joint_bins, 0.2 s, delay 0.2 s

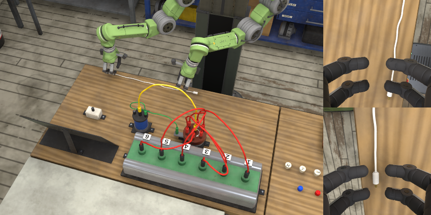R joints 45 -7 33 81 52 -137 7, 352 -473 860, 0 0 -100, 100 0 0, 21, tips 18 -19 131, 18 19 131, -18 18 130, -18 -18 130. L joints -38 -25 60 72 45 -112 82, 391 -97 907, 12 -28 -95, -99 -11 -9, 21, tips 18 19 131, 18 -19 131, -18 -19 131, -18 18 131. Torso joints 771. Base. Camera 1534 191 2252, -58 -20 -79, -30 95 -2

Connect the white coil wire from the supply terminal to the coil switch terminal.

128 128 128 128 128 128 128 43 128 128 128 128 128 128 128 128 128 128 128 128 124 130 132 114 130 108 134 44 128 128 128 128 128 128 128 128 128 128 128 128 128 128 128 128
